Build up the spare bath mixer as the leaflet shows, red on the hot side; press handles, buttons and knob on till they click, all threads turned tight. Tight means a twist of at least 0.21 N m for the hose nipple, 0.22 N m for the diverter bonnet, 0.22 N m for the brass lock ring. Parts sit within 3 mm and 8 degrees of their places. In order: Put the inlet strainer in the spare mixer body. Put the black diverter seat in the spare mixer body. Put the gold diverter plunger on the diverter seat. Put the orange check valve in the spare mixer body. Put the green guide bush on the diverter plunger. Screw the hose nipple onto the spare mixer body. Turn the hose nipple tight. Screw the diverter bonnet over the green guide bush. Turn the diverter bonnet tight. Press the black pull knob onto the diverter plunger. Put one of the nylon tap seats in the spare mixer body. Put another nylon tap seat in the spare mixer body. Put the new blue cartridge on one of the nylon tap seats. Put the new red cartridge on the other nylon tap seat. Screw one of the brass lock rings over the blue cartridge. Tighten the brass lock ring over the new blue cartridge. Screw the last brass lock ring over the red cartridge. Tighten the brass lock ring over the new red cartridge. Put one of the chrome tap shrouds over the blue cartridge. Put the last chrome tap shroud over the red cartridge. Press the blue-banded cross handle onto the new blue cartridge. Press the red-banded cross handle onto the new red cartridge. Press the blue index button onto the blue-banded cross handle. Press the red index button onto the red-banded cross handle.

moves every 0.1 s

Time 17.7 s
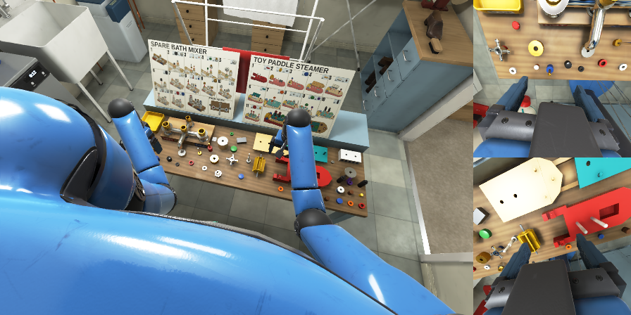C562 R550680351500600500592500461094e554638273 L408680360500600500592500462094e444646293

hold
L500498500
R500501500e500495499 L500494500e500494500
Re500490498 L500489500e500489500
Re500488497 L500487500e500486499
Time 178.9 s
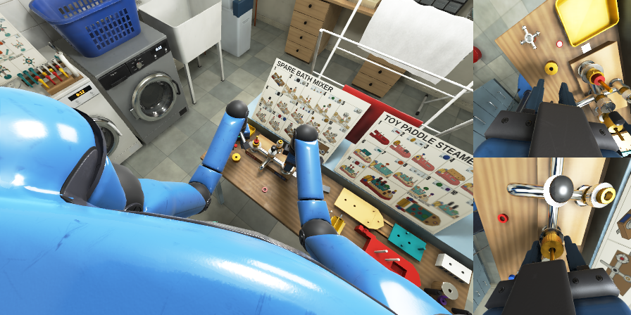C562 R559694347500600502531498595048e558642266 L502687365500600500598500519032e470646294

R500499500500442499500
R500500500500442499500
R499500500500442500500
R499500500500453500500
R500500499501477500500
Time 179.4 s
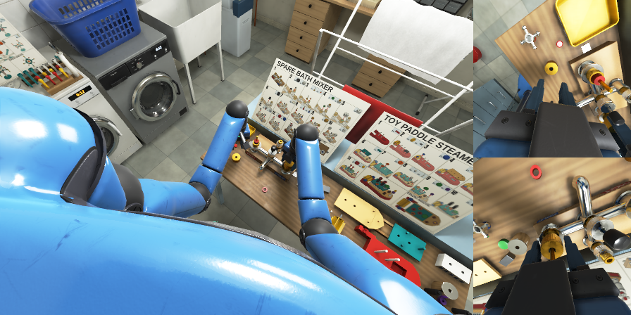C562 R559694347498600502433498575048e558641267 L502687365500600500598500519032e470646294

hold
R501499500500500500500
R500499500
R500500500500500500482
hold
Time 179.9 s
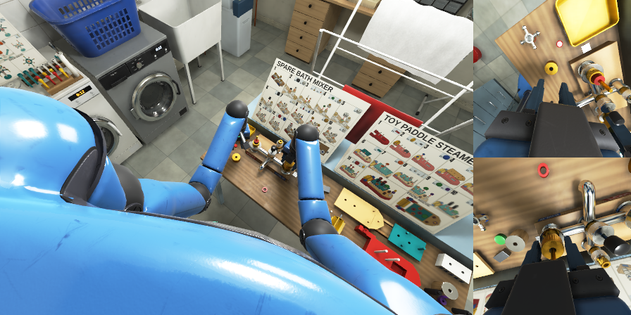C562 R559694347498600502430497571048e558641266 L502687365500600500598500519032e470646294

hold
hold
hold
hold
R500499500500510500500
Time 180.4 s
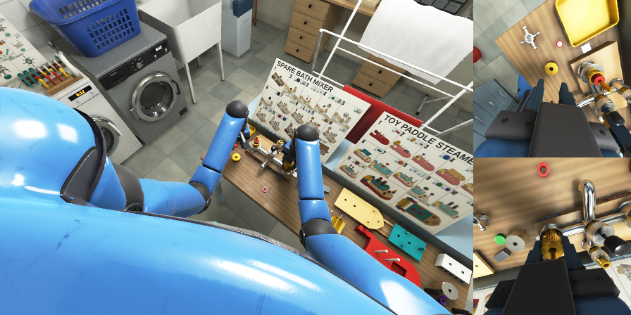C562 R559694347498600502431497572041e558641266 L502687365500600500598500519032e470646294

R500499500499530500500
R500500500499545501500
R500500500500550501500
R500500500500550502500
R500500500500550502500
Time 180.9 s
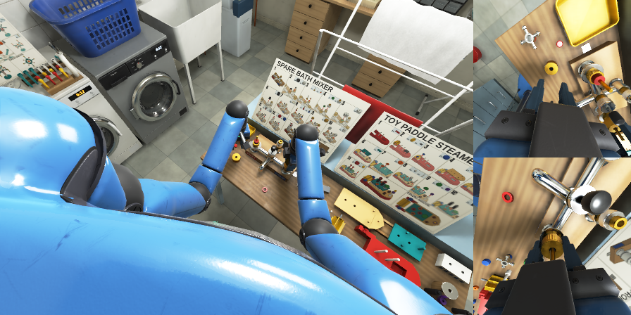C562 R559694347499600501510499599040e558641267 L502687365500600500598500519032e470646294

R500500500500550502500
R500500500500550502500
R500500500499551502500
R500500500499551502500
R500500500499550502500
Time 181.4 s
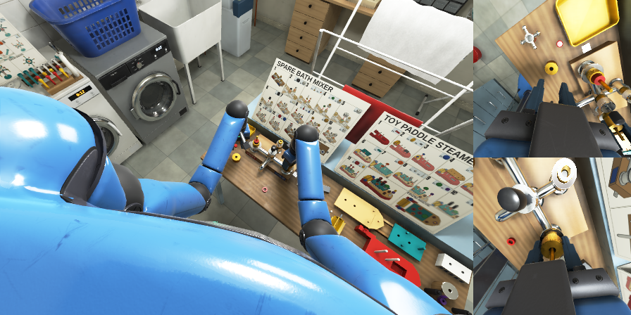C562 R559694347499600503588500548040e558642266 L502687365500600500598500519032e470646294

R500500501499550502500
R500500501499550503500
R500500501499551503500
R500499501499551504500
R500499501500550504500
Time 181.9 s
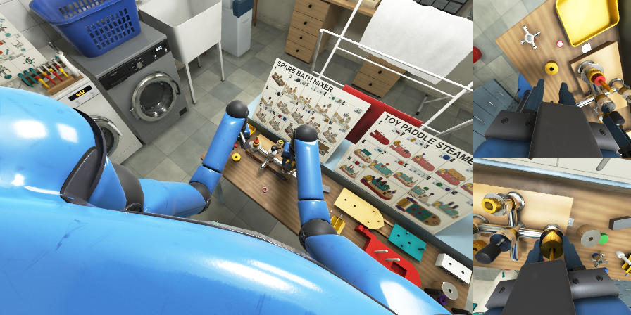C562 R559694347500600502589501455040e558642266 L502687365500600500598500519032e470646294

R500499501500550504500
R500499501500551504500
R500499501501551503500
R501499501501550502500
R501499501501550502500
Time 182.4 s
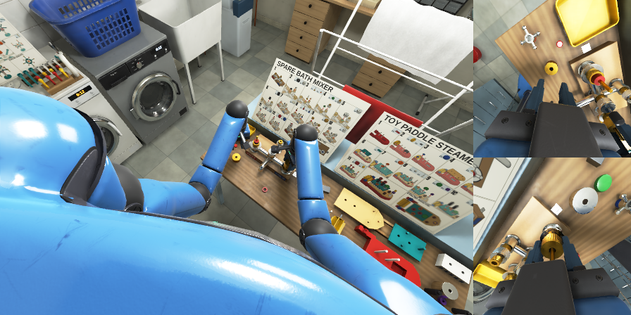C562 R559694347499600501514501401040e558641266 L502687365500600500598500519032e470646294

R501499501501551502500
R501499501501546502500
R501499500501535501500
R501499500501528501500
R501499500501526501500
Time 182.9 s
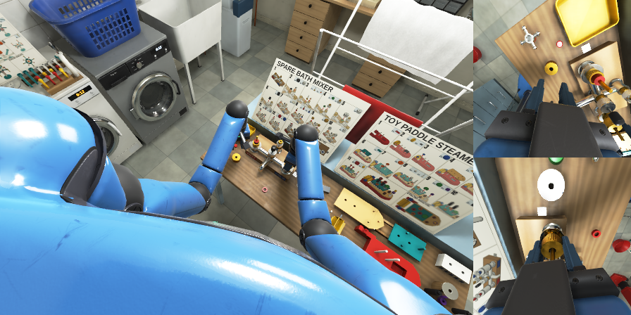C562 R559694347498600502446501416041e558642266 L502687365500600500598500519032e470646294

R501499500501521501500
R500499500501512500500
hold
hold
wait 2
R500499501501502500523 L500499500500500500522
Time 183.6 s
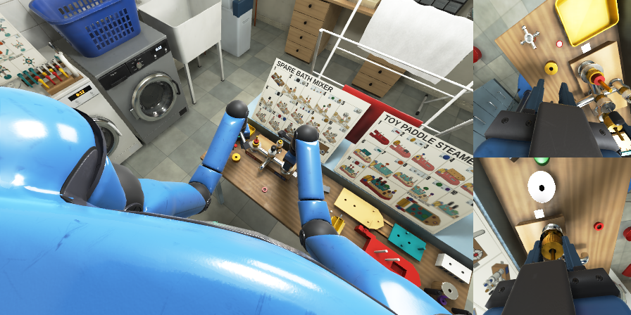C562 R559694347498600502435501424041e558642266 L502687365500600500598500519032e470646294

hold
hold
hold
hold
hold
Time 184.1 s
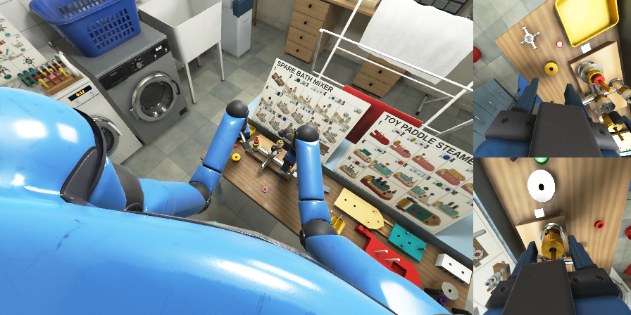C562 R559694347498600503434501425064e558642266 L502686365500600500598500519054e470646294

R501495498499500499500 L500505499500497500500
R502484497498499498500 L499514499500492500500
R509478491498497498500 L499526499500486500500
R523481478499492499500 L498538499500480500500
R535488468499489500500 L498540499501479500500
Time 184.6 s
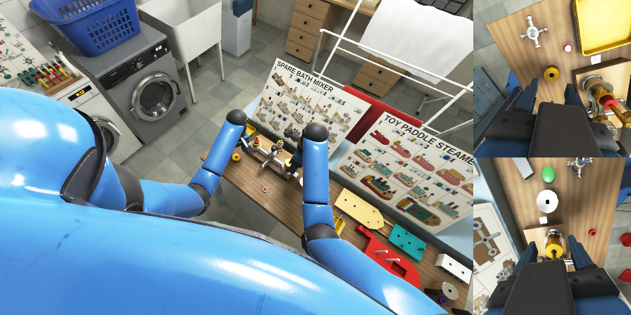C562 R567686341501600501440501420064e560643263 L502700365500600499590501543054e469646292

R540494463499487500500 L499531499501483500500
R541499462500487500500 L500519499501489500500
R541501462500487500500
R541501462499487500500 L500501499500499499500
R540501463499486500500
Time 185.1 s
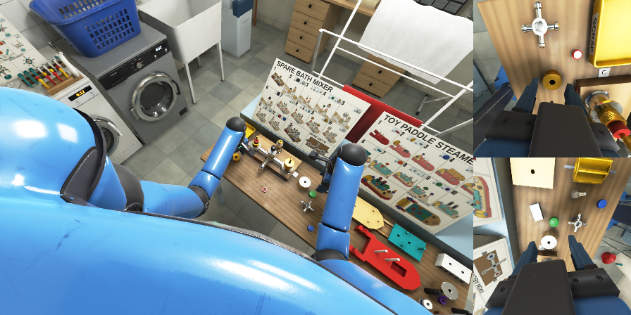C562 R589685321500600501462501407064e564648248 L501707365500600500584500555054e468647292

R540501463499486500500 L500500500500500500500
R541501463499487499500 L500500500
R541501462499487499500
R541501462500487500500
R541501462500487500500
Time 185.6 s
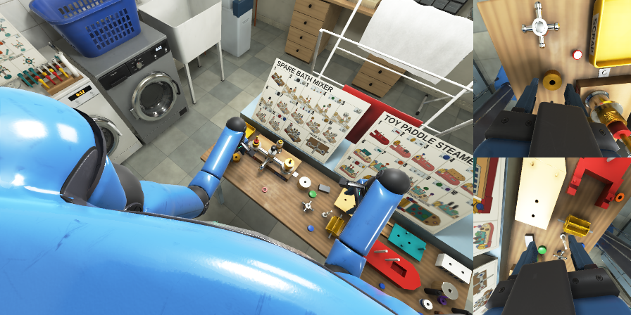C562 R609685302499600501484501401064e566650238 L501707365500600500584500555054e468647292

R541501462499486499500
R541501463499486499500
R541501463499487500500
R541501463499487500500
R542501462499487499500
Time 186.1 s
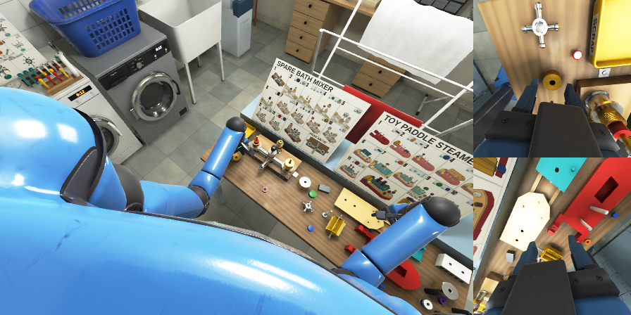C562 R634686280499600501513501401064e571649236 L501707365500600500584500555054e468647292

R542501462500487499500
R541501462500487500500
R542501463499486499500
R542502463499486499500
R541504463499487500500
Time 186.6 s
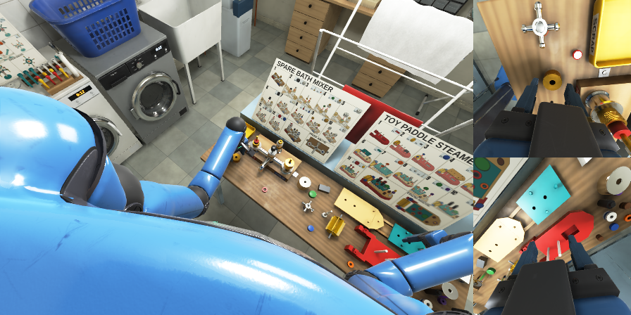C562 R657687259499600501538501407064e582647235 L501707365500600500584500555054e468647292

R541507463499487500500
R541512463500487499500
R539517464500487499500
R538520465500488499500
R537523467499488499500
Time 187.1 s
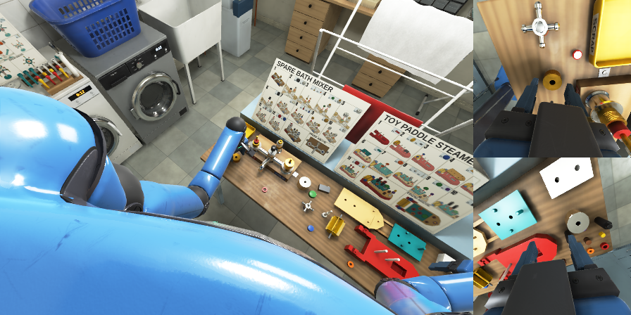C562 R679695240499600501559501419064e598641231 L501707365500600500584500555054e468647292

R532523472499490500500
R524518479500493500500
R515511487500495499500
R506505494
hold
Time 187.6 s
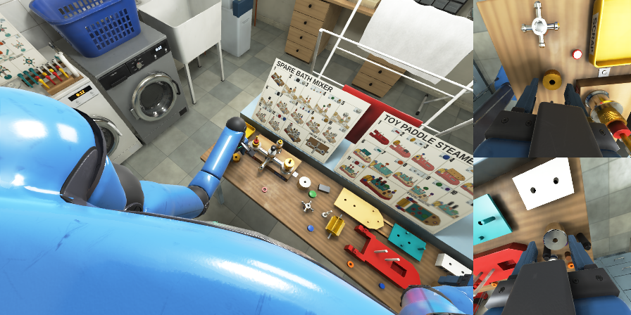C562 R688702232499600500567501425064e609635228 L501707365500600500584500555054e468647292

hold
hold
L500507501
L499515502
L499517501
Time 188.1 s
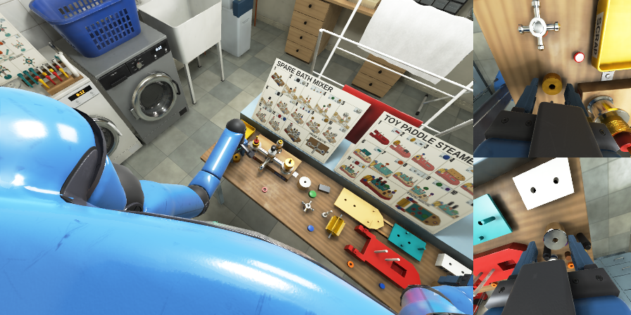C562 R688702232499600500567501425064e609635228 L501711365500600500584500555054e468647292

L500515501
L500509500
hold
hold
L500500500
hold
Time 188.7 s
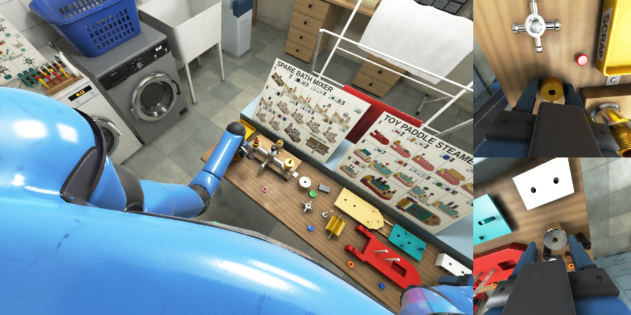C562 R688702232499600500567501425064e609635228 L501715365500600500584500555054e469647293

L500500500500500500475
hold
hold
hold
hold
hold
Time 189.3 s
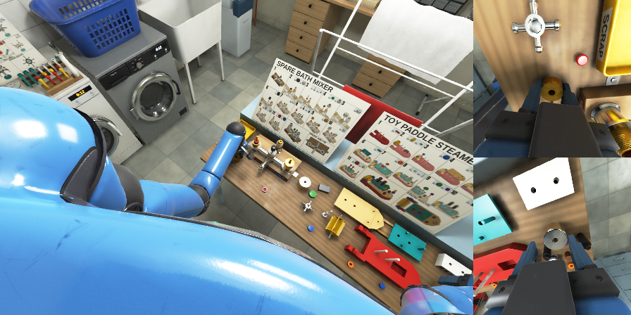C562 R688702232499600500567501425064e609635228 L501715365500600500584500555040e469647293

L500497500
L500488500
L500476501
L501463501500499500500
L503455501500497500500
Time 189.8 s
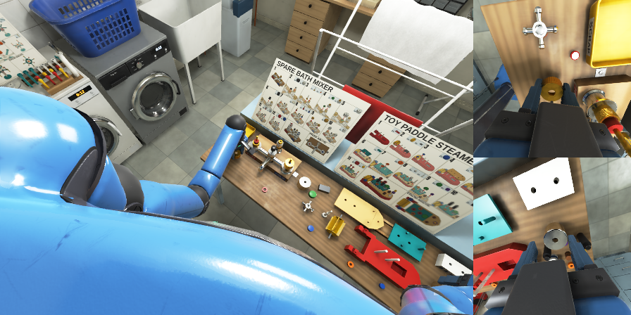C562 R688702232499600500567501425064e609635228 L501703365500600500583499556040e469647292

L507452503500494500500
L512451505499491500500
L520453509499485500500
L528458514500477500500
L536469517500471500500
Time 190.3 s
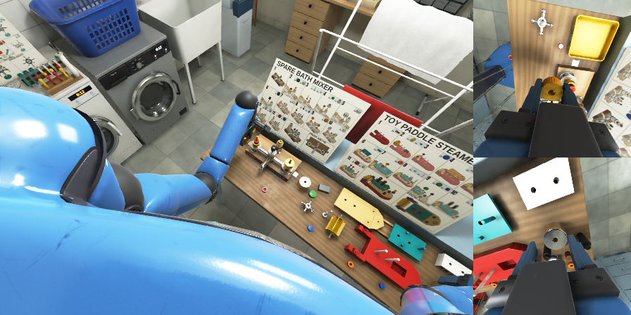C562 R688702232499600500567501425064e609635228 L510680370500600500567499574040e475643301

L540482518500468500500
L532496514500474500500
L520505509500484500500
L509506504500492499500
hold
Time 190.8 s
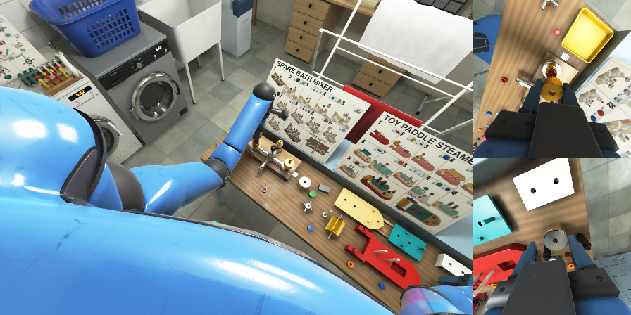C562 R688702232499600500567501425064e608635228 L524677376500600500533501595040e483636310

hold
hold
L500502499
L501505498
L500506499
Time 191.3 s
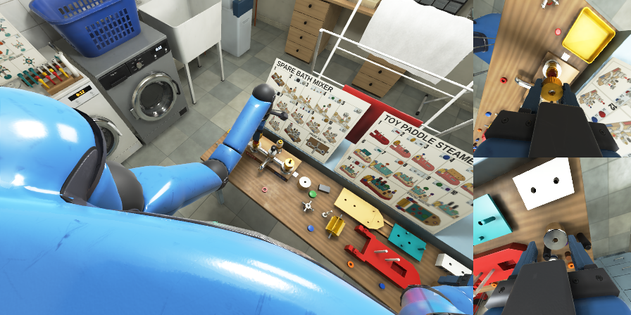C562 R688702232499600500567501425064e609635228 L525679376500600500532500595040e483636309

L499507500
L499511500
L500515499
L500516499
L500516500
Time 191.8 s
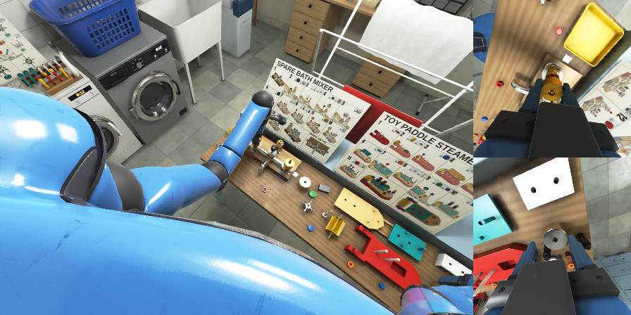C562 R688702232499600500567501425064e609635228 L525687376500600500532500595040e483637308

L500515500
L500515500
L500511500
L500506500
hold
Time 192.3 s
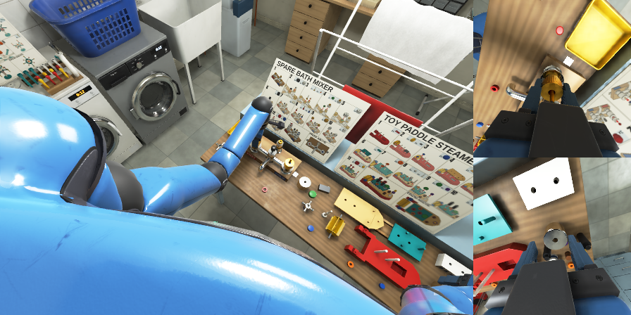C562 R688702232499600500567501425064e609635228 L525693376500600500532500595040e483637308

hold
L500500500501522500500
L500500500501544500500
L500500500501551500500
L500500500501551499500
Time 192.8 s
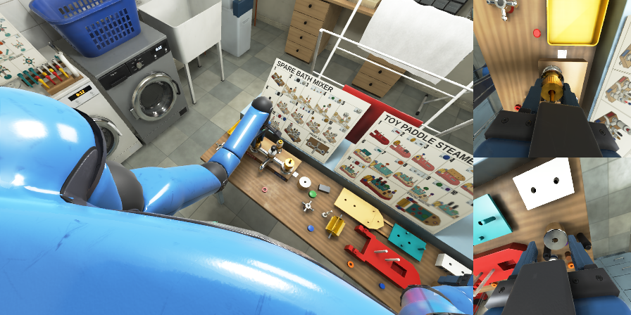C562 R688702232499600500567501425064e609635228 L524693376500600500582500557040e483637308

L500500500500551499500
L500500500500551499500
L500500500500552499500
L501500500500552499500
L501500500500551499500
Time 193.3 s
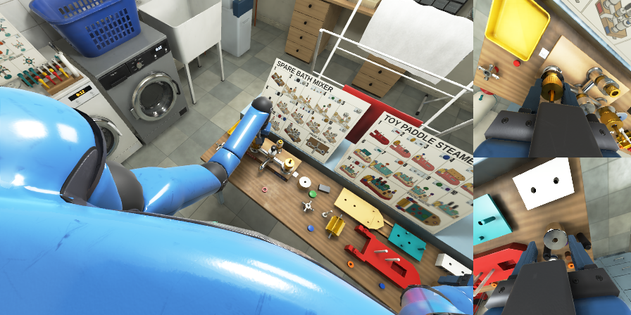C562 R688702232499600500567501425064e609635228 L524693376500600500593500463040e483637308

L501500500500552499500
L501500500499552499500
L501500500499551499500
L501500500499551499500
L501500500499552499500
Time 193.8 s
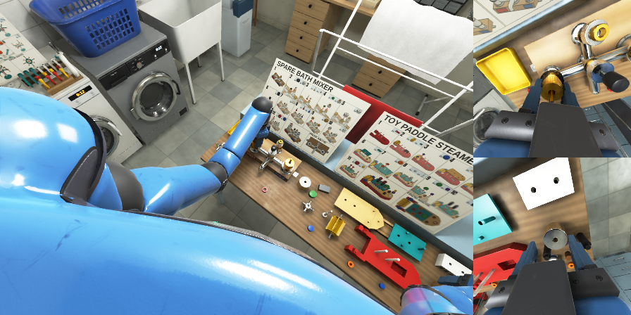C562 R688702232499600500567501425064e609635228 L524693376500600500530500405040e483637308

L501500500499552499500
L501500500499552499500
L501500500499551499500
L501500500499551500500
L501500500499552500500
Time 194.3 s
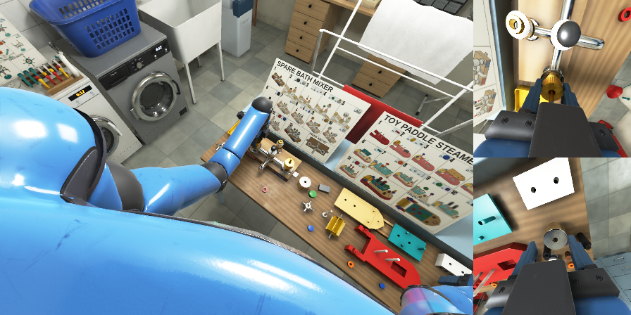C562 R688702232499600500567501425064e609635228 L525693376500600500429500429040e483637308

L501500500499552500500
L500500499499551500500
L500500499499551500500
L500500499499552500500
L500500499499548500500
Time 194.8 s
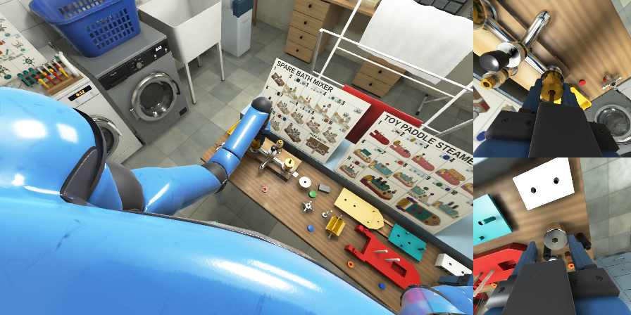C562 R688702232499600500567501425064e609635228 L524693376500600500402500520040e482638307

L500500500499529501500
L500500500499510501500
L500500500500502500500
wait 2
L500500500500500500510
L500500500500500501508
hold
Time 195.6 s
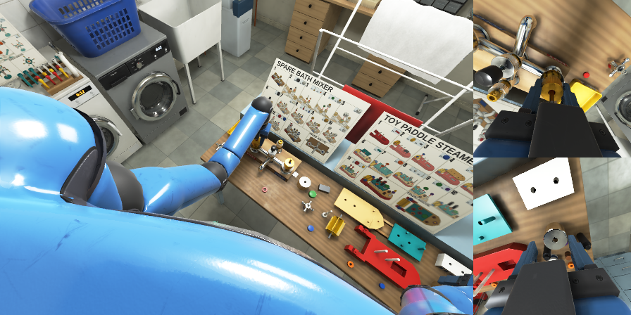C562 R688702232499600500567501425064e609635228 L524693376500600500407500537040e483637308

hold
hold
L500500500500500500500
L500500499500496500500
L500500499500476500500
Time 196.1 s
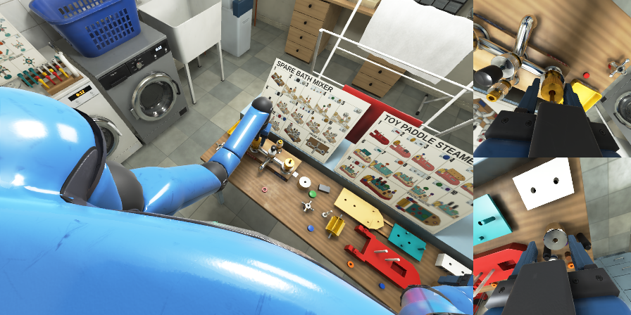C562 R688702232499600500567501425064e609635228 L524693376499600500406500534048e483637308

L500499500500456500500
L499499500500447500500
L500500500500445500500
L500500500500444500500
L500500500500444500500
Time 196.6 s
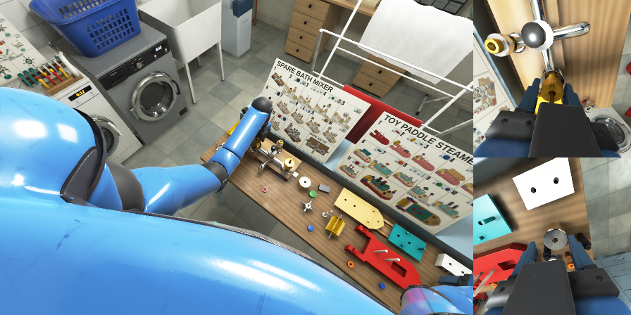C562 R688702232499600500567501425064e609635228 L525693376500600499413500451048e483637308

L500500500500445500500
L500500500500445500500
L500499500500445500500
L500499500499445500500
L500500500499445500500
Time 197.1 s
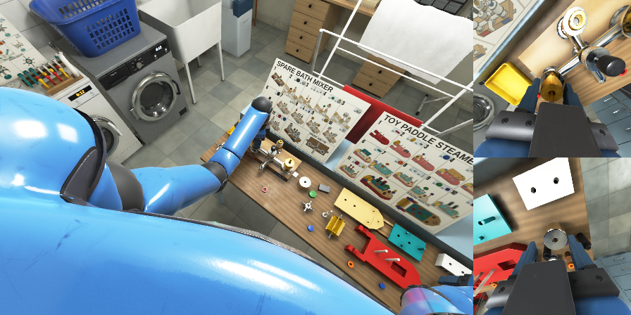C562 R688702232499600500567501425064e609635228 L525693376501600499511499401048e482637308

L499500500500445500500
L499500500500445501500
L500500500500445500500
L500499499500445500500
L500499499500445500500
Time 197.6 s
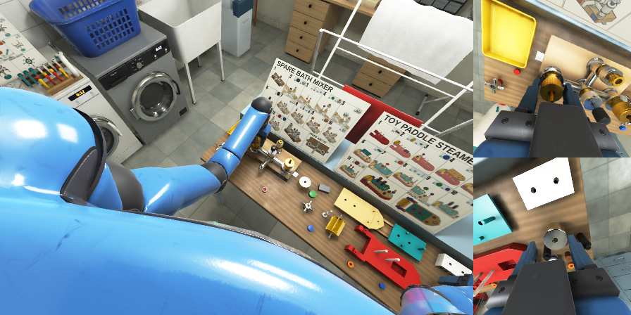C562 R688702232499600500567501425064e609635228 L525693376501600500592500461048e482638308

L500500500500445500500
L500500500500445500500
L500500500500444500500
L500500500500445500500
L499500500500445500500
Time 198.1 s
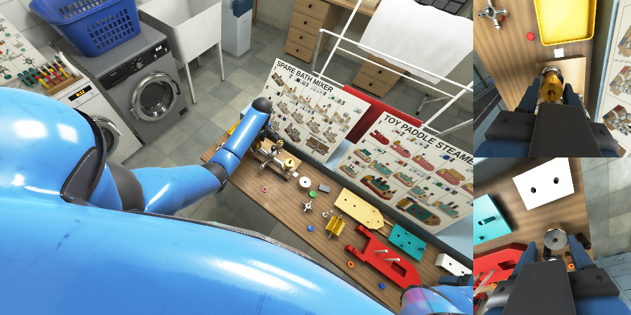C562 R688702232499600500567501425064e609635228 L525693376500600500579500561048e482637308

L499500500500445500500
L500500500500445500500
L500499500500448500500
L500499500500468500500
hold
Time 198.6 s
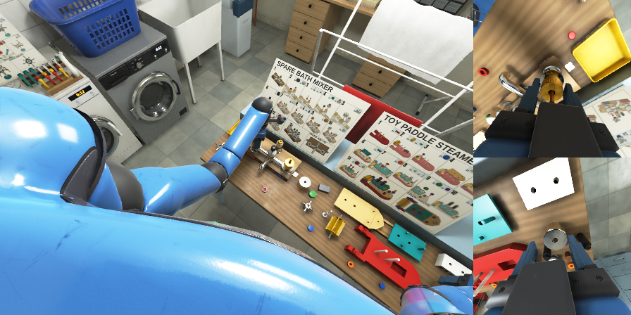C562 R688702232499600500567501425064e609635228 L525693376500600500502500600048e483637308

hold
L500500500500500500500
hold
hold
L500499500500500500481
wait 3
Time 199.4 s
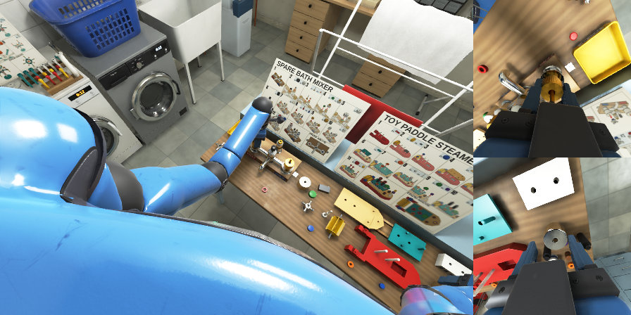C562 R688702232499600500567501425064e609635228 L525693376500600500498500600041e483637308

hold
hold
L499500500500504500500
L499500500500522500500
L499500500500541500500
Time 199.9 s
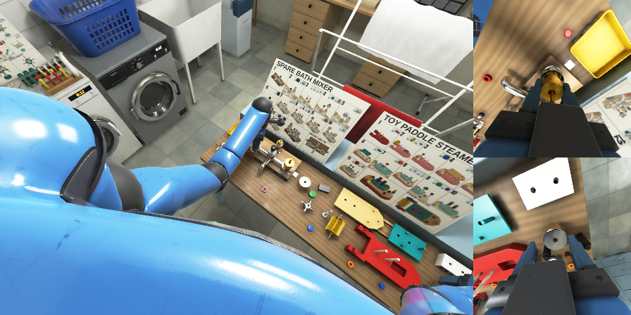C562 R688702232499600500567501425064e608635228 L524693376499600500522500598040e482637308

L500500500500550500500
L500500500500551499500
L500500500500551499500
L500500501499551500500
L500500501499551500500
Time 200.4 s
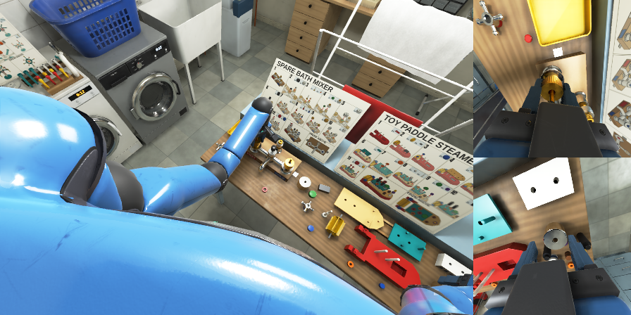C562 R688702232499600500567501425064e609635228 L525693376500600500593500536040e483637308

L500500501499551500500
L500500501499551500500
L500500501499551500500
L500500501499551500500
L500500501499551500500
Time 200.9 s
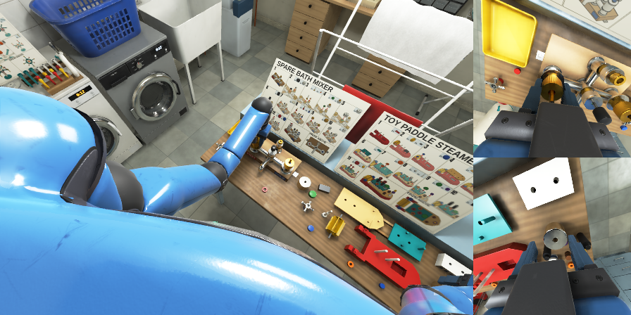C562 R688702232499600500567501425064e609635228 L524693376500600500582500443040e483637308

L501500501499551500500
L501500501500551500500
L501500500500551500500
L501500500499551500500
L501500500499551500500
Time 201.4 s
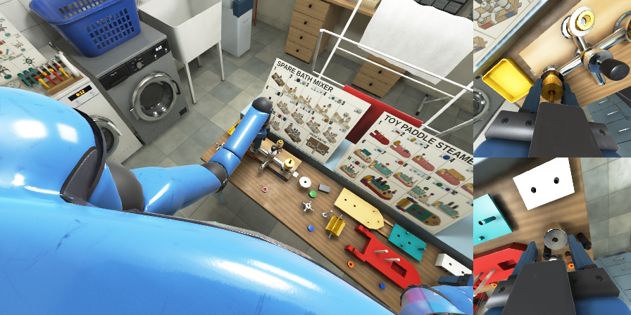C562 R688702232499600500567501425064e609635228 L524693376499600500498500400040e483637308

L501500500499551500500
L501500500499551500500
L501500500499551500500
L501500500499551500500
L501500499499551500500
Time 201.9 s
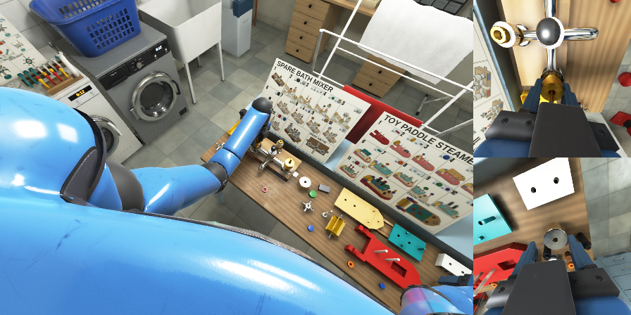C562 R688702232499600500567501425064e609635228 L524693376499600501416500446040e483637308

L501500499499551500500
L501500499499552501500
L500500499499551501500
L500500499499547501500
L500500499499529501500
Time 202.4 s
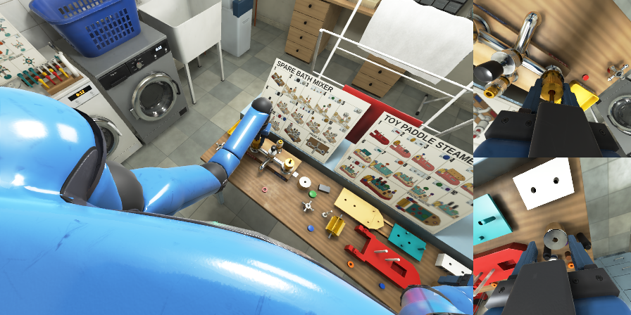C562 R688702232499600500567501425064e609635228 L525693376500600501406500533040e482638307

L500500499499510501500
hold
hold
L500500499500500501510
L500500499500500501508
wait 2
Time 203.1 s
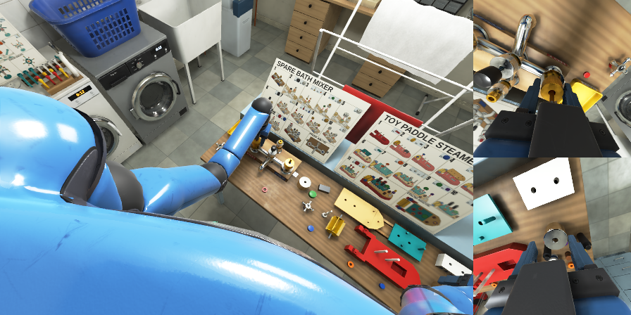C562 R688702232499600500567501425064e609635228 L525694376500600501407500537050e482638307

L500499500499496501500
L500499500499477500500
L499500501500456500500
L499500501501446500500
L500499500500445500500
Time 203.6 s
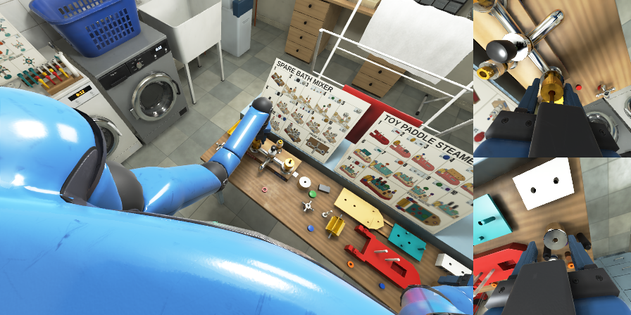C562 R688702232499600500567501425064e609635228 L524694376499600500402499481048e483637308

L500499499500445500500
L500499500500445500500
L500500500500445499500
L500500500500445499500
L500500500500444500500
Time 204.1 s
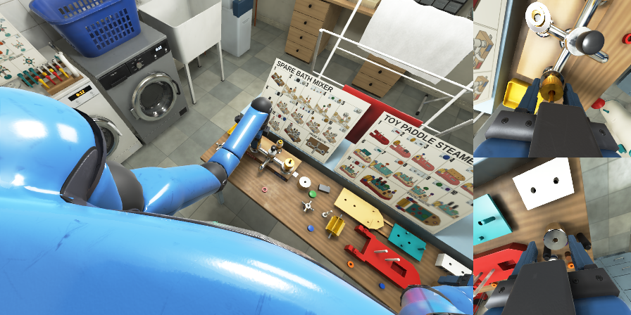C562 R688702232499600500567501425064e609635228 L524693376501600500468500405048e482638308

L500500500500445500500
L500500500500445500500
L500500499500445500500
L500500499500445500500
L500500500500445499500
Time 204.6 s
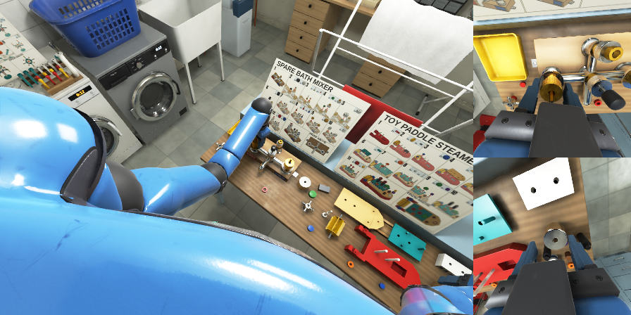C562 R688702232499600500567501425064e609635228 L525693376500600501567500426048e482638307

L500499500500445499500
L499499500499445500500
L499500500499444500500
L500500500500444500500
L500500500500445500500
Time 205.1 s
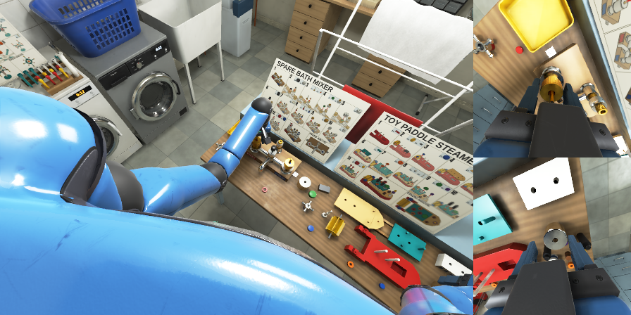C562 R688702232499600500567501425064e609635228 L525693376500600501597500523048e482638307

L500500500500445499500
L499500500501445499500
L499500500500445500500
L500499500500445500500
L500499500500449500500
